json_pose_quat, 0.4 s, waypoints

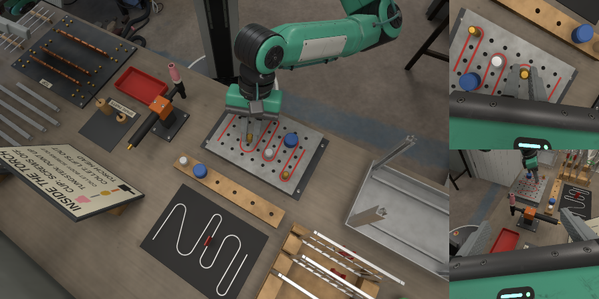R 429 -307 1131, 24 85 -46, 96 -15 22, 110. L 614 87 908, 38 -11 -92, -27 -96 0, 15. Camera 878 67 1454, -39 -7 -92, 3 100 -9
{"right": {"position": [0.429, -0.307, 1.131], "rotation": [0.256, -0.612, -0.598, -0.450], "gripper": 0.110}, "left": {"position": [0.614, 0.087, 0.908], "rotation": [0.027, 0.970, -0.136, 0.201], "gripper": 0.015}}

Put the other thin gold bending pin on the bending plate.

{"left": {"position": [0.553, 0.150, 0.898], "rotation": [0.020, 0.975, -0.099, 0.199], "gripper": 0.000}}
